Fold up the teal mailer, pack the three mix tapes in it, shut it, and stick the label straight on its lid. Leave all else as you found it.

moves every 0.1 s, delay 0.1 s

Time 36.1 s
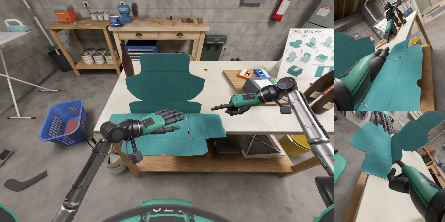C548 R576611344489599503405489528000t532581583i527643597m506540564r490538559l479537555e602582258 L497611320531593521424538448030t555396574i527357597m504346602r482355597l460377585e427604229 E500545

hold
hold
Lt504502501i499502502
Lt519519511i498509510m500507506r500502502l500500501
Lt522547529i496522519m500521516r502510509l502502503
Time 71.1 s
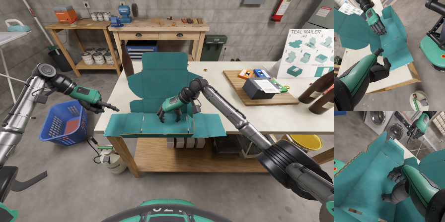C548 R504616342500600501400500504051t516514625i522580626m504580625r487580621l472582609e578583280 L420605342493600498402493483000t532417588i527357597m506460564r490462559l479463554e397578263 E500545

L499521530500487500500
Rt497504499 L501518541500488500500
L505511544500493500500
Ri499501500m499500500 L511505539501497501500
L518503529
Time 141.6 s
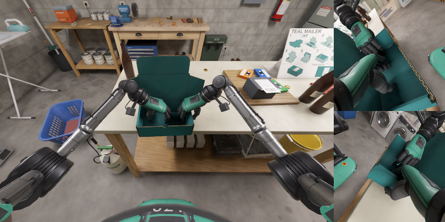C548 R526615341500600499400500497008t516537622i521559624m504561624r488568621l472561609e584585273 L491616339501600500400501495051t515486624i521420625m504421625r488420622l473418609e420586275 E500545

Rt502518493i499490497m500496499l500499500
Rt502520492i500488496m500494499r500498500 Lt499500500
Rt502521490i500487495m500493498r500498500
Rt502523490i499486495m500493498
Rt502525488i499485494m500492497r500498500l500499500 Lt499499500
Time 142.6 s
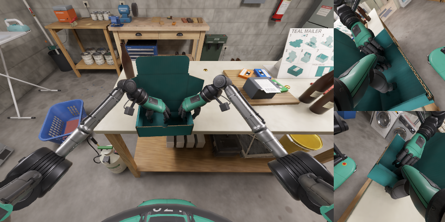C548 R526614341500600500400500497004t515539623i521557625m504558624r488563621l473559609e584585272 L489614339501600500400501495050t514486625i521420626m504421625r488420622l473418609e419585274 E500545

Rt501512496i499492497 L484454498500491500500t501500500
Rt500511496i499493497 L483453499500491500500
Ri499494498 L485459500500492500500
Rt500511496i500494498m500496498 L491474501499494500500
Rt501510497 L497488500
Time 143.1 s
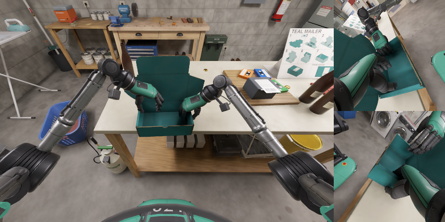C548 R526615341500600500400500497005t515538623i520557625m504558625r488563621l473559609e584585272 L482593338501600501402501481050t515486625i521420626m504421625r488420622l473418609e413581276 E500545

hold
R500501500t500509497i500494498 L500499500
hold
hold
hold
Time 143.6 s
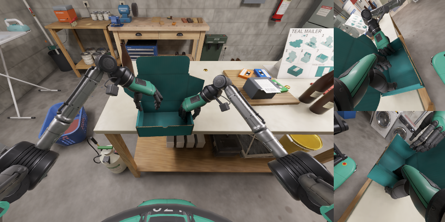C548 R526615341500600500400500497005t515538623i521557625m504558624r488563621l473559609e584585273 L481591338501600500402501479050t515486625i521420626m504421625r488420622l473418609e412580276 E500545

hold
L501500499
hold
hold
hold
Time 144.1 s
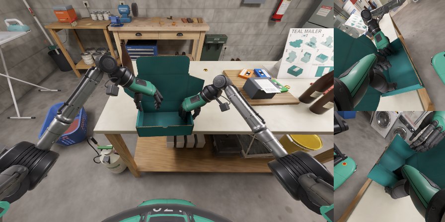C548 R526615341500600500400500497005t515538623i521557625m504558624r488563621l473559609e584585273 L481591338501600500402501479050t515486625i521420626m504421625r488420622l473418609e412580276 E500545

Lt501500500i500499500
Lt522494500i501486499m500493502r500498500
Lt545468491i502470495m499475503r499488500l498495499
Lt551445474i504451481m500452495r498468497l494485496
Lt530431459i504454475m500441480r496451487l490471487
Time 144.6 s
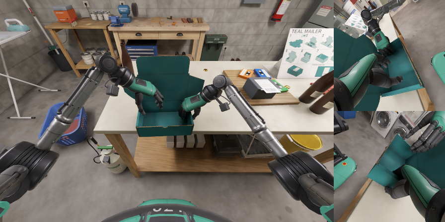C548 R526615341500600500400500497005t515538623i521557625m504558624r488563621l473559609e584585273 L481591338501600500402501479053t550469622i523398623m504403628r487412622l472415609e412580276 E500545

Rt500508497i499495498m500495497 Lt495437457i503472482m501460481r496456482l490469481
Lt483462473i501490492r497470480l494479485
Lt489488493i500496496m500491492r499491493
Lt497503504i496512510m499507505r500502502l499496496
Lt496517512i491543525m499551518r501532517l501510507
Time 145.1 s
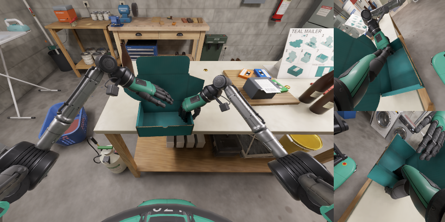C548 R526615341500600499400500497005t515537623i520557625m504558624r488563621l473559609e584585273 L481591338501600500402501479029t560399576i526360601m504351606r483360603l461381590e412580276 E500545

Lt486530512i491576525m500594498r504579506l507549514
Lt474541505i496576511m502586463r506589471l514576491
Lt469540494m503549450r506560448l514564464
Lt479527493i501520496r503521458l513529459
Li500505498r501503483l505505478
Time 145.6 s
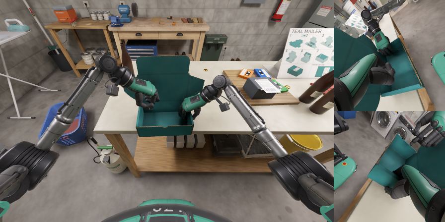C548 R526615341500600499400500497005t515537623i520557625m504558624r488563621l473559609e584585273 L481591338501600500402501479000t530446585i517449626m506455580r490459576l476460574e412580276 E500545

Lt494504497i501503499m500501497r500501495l501501494
L503499499501498498500t497501498i500501500r500500498l500500497
L512498495503494493500t497500498
L519497491505491489500t499500498i500499500
L523496489506489486500t499500498
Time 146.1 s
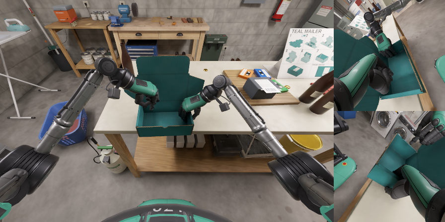C548 R526615341500600499400500497005t515537623i520557625m504558624r488563621l473559609e584585272 L486591336509600504404510472000t521456581i517452625m506456574r490460566l477462560e412583272 E500545

L524496489506488485500t500500499
L524496489506488485500
L525496488506488485500
Ri500496499m500494498 L526497488506488486500i500501500
L530499489506488487500e519522473
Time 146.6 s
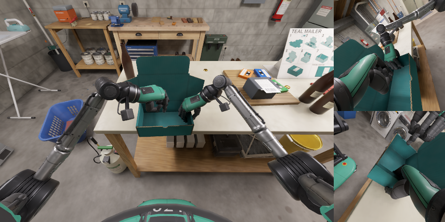C548 R526615341500600499400500497005t515537623i520557625m504558624r488563621l473559609e584585273 L498589332530594517417534457000t521456580i517451624m506456574r490460566l477462560e413591262 E500545

L538502491505486490500e530523475
L544506493505485492500
L544508497504486495500
L538510499503489497500
L528512501502494498500e520506495
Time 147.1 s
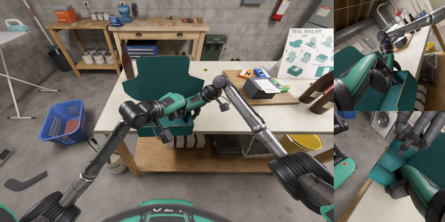C548 R526615341500600500400500497005t515537623i520557625m504557624r488563621l473559609e584585273 L517591329537587532435549442000t521456580i517452624m506457574r490460566l477462559e428601251 E500545

L517515503e506502499
L507517503
L502517501
L500517500
L500515500
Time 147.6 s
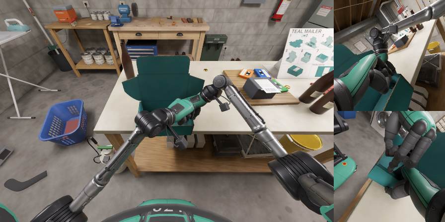C548 R526615341500600500400500497005t515537623i520557625m504557624r488563621l473559609e584585273 L524598330538586535438551441000t521456580i517452625m506457574r490460566l477462559e433603248 E500545

L500515500
hold
hold
Li501505498
Rt500507498i500497499m501496498 Li501506498
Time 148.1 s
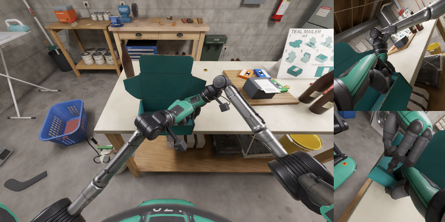C548 R526615342500600500400500497005t514537623i520557625m503557624r488563621l473559609e584585273 L524598330539585536438553441000t521456580i517449626m506457574r490460566l477462559e433603247 E500545

Rt500503499i500499499m500498499 L499513503i500505498
Rt500499500i500501500m500501500 Li500504499
Rt500499500i500501500r500502500l500502500 Li501505498
Rt500498500i500502500m500502500r500503500l500503500 Li501506498
Rt500498500i500503500m500503500r500503500l500503500 L500513503
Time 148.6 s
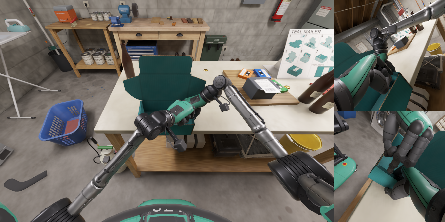C548 R526615341500600500400500497008t514535623i520558625m504558624r488564621l473560609e584586273 L524598330539585536439553442000t521456580i517448626m506457574r490460566l477462559e432603248 E500545

Rt501495500i500506500m500506500r500505500l500506500 Li501507498
Rt501494501i500507501m500507501r500505501l500507500
Rt501495501r500503501l500506500 Li501508497
Rt500496501r500499501 Li502510497
hold
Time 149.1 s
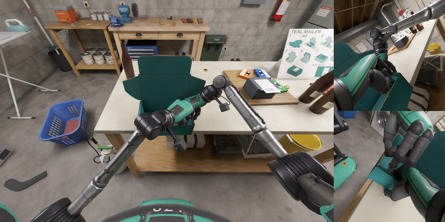C548 R526615341500600500400500497023t515528624i520566625m503566625r488570622l473569609e584586273 L524598330539585536439553441000t521456580i517450625m506457574r490460566l477462559e433603247 E500545

Li502510496
Rr499500500 Li501508497
R500501501
hold
hold
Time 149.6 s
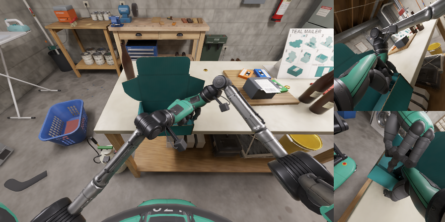C548 R526615341500600500400500497025t515527624i520566626m503567625r487568622l473569609e584585273 L524598331539585536439553441000t521456580i517452624m506457574r490460566l477462559e433603247 E500545

R500500501 Li501506498
hold
hold
L500511501
L500500501
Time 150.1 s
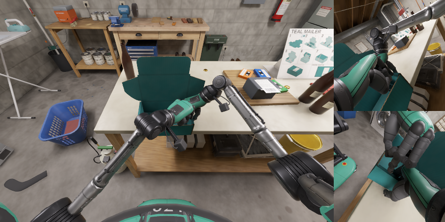C548 R526615341500600500400500497025t515527624i520566626m503567625r487568622l473569609e584586273 L524598331539585536439553441000t521456580i517451625m506457574r490460566l477462559e433603248 E500545

L499488501i501508497
L490480501499502502500
L477476500499504502500i500501500
L461482498498507503500i499497501
L450487498497509503500i499497501
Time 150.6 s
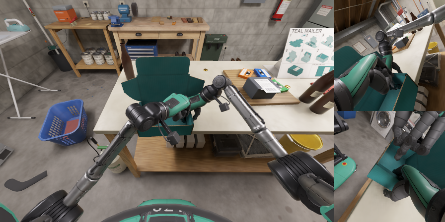C548 R525615341500600499400500497025t515527624i520566626m503567625r487568622l473569609e584585272 L517591330537587533435549443000t521456580i518456623m506457574r490460566l477462559e429602251 E500545

L445490499497510503500e451480502
L444491500497511504500e455479499
L445493503497510504500i500498501
L446494505496509504500
L453496506497507504500
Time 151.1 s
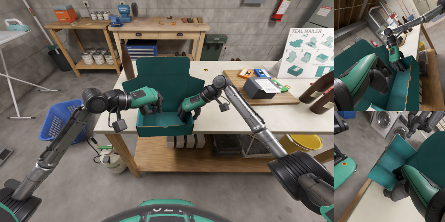C548 R526615341500600499400500497025t515527624i520566626m503567625r487568622l473569609e584585272 L490586330536590523423543453000t521456580i518454624m506457574r490460566l477462559e407592252 E500545

L463497505498506504500i500499500
L479499503
L492499501
L499500500499500500500i500501500
hold
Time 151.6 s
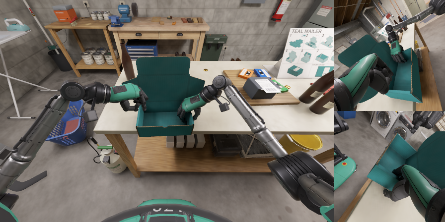C548 R526615341500600499400500497025t515527624i520566626m503567625r487568622l473569609e584585272 L477585331534592518418538457000t521456580i518452624m506457574r490460566l477462559e398586251 E500545

Li499500500
L498502501i500499500
L486513507500499500500
L475524512
L477528511500499500500
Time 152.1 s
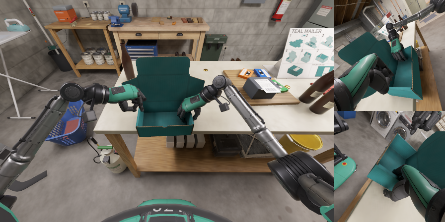C548 R526615341500600499400500497025t515527624i520566626m503567625r487568622l473569609e584585272 L473588333534592518418538456000t521456580i518454624m506457574r490460566l477462559e398586250 E500545

L488524506500499500500i499498501
L496520502
L500518500
L500513500
L500514500
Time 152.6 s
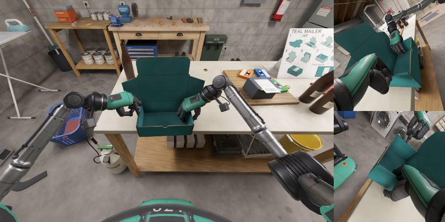C548 R526615341500600500400500497025t515527624i520566626m503567625r487568622l473569609e584586273 L469598336534592519419539456000t521456580i517452624m506457574r490460566l477462559e397587246 E500545

hold
L501513501
hold
hold
Rt500506500i501494500m501495500r500494500l500495500 L500491501
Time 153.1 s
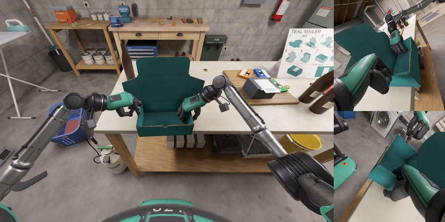C548 R526615341500600500400500497025t515527624i520566626m503567625r487568622l473569609e584586273 L468598336535592520419540456000t521456580i517452625m506457574r490460566l477462559e397587246 E500545

L498471499498500502500
Ri500494500m500495500r500494500 L490461492498498503500e490488505
Rt500505500i500494500m500495500r500494500l500496500 L478467481496496505500
Rt500505500i500494500m500495500r500494500l500496500 L468477472495495506500
Rt500505500i500493500m500495500r500494500l500496500 L462485467495494508500
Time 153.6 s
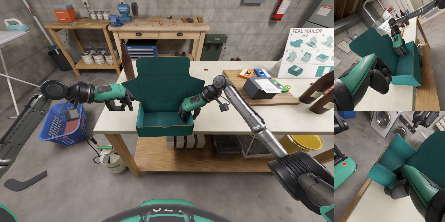C548 R526615341500600499400500497010t515534625i521559626m504560625r487560622l473563609e584585272 L462585330529594517419533451000t521456580i517452625m506457574r490460566l477462559e393583246 E500545

Rt500501500i500500499m500495500r500494499l500496500 L459489466494494509500
R501500501t500500499m500494500r500494499l500496500 L458489467493493509500e486487467
R505500503t501504499i500498499m500499499r501498499l500495500 L459489467493493508500
R512500507t502518495i499489498m500498498r501498499l500492500 L461490468494494508500
R521499512500498500500t503531488i499483494m500495496r501497499 L469492474495496507500
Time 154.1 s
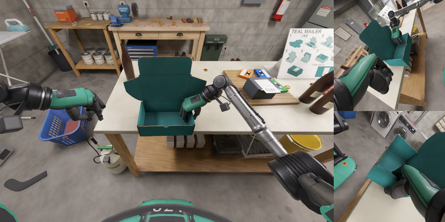C548 R527615342500600499400500497007t515534625i521556625m504555626r487555622l473556609e584585273 L441579313514599510422517439000t521456580i517452625m506457574r490460566l477462559e385575230 E500545

R528499516t504537482i498479491m501490495r501495498 L479494483496497505500
R531499518500497500500i498478489l501499500 L489497492497498503500
R531500519500497500500i497478490r500496498l501499500
R531499519501497500500m500491496
R532499518501497499500
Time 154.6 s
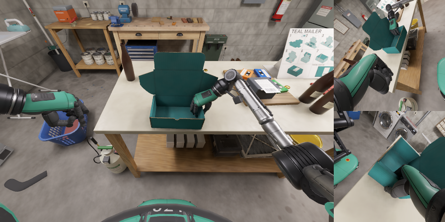C548 R541615350500600499400499492003t516537624i520556626m505555625r487553621l473552609e586581277 L433577307508600506424510435000t521456580i517452625m506457574r490460566l477462559e385575224 E500545

R532498518t503534483i499476489l500498499
R532499518500498500500
R531499518500497500500
R531499518500497499500
R530499517501497499500
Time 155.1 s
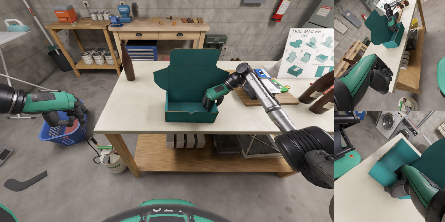C548 R557614360499600499401499488003t516537625i521556626m504554625r487552621l473550609e586572284 L433577307507600506424509435000t521456580i517452625m506457574r490460566l477462559e385575224 E500545

R527499516
R519499511500498500500t501534483m500492496r501498499
R510499506
hold
R501500500501500499500
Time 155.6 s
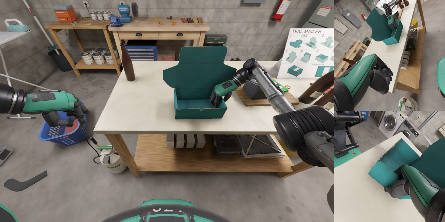C548 R567614365499600499401499484003t516537625i521556626m504554625r488553621l473550609e583562292 L433577307507600506424509435000t521456580i517452625m506457574r490460566l477462559e385575224 E500545

hold
hold
Ri498476488r500499500l502499500
hold
hold
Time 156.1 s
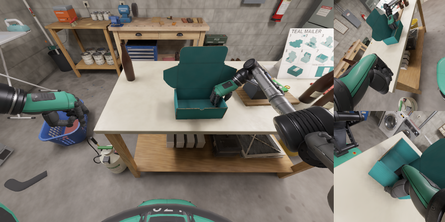C548 R568614365500600500401500484003t516537625i521556626m503554625r488553621l473550609e583562291 L433577307507600506424509435000t521456580i517452625m506457574r490460566l477462559e385575224 E500545

R499499499
hold
hold
Rt500534483r500498499l500499500
hold
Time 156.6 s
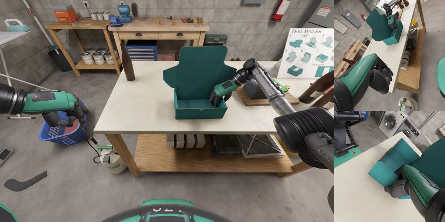C548 R567614365500600500401500485003t516537625i521555626m503554625r488553622l474550609e583563291 L433577307507600506424509435000t521456580i517452625m506457574r490460566l477462559e385575224 E500545

Rt499518493i499487495m501496498r500499500
R500500500t501500500i500499500m500499500r501500500l501500500
Rt500499500i500501500m500501500r500501500l500501500
Rt500499500i500502500m500502500r500502500l500503500
R500500500t500499499i500502499m500503499r500503500l500503500
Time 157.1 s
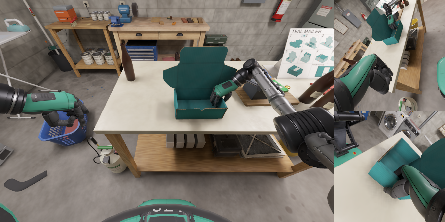C548 R567614365500600500401500484007t516534625i521557627m504555625r488553621l473551609e583563291 L433577307507600506424509435000t521456580i517452625m506457574r490460566l477462559e385575224 E500545

Rt500499500i500503500m500503500r500504500l500503500
Rt499493499i500508499m500508500r500508500l500510500
Rt499489499i500512499m500513500r500510500l500516500
Rt499487499i500514499m500513500r500513500l500516500
Rt500491500m500510500r500510500
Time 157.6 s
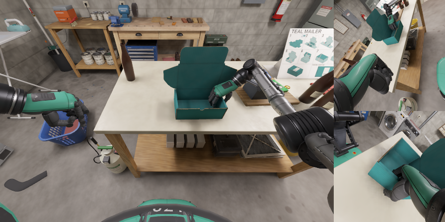C548 R567614365500600500401500484026t515526624i521567625m504567625r488564621l473565610e583563291 L433577307507600506424509435000t521456580i517452625m506457574r490460566l477462559e385575224 E500545

Rr500509500l499509500
Ri500501500
hold
hold
hold
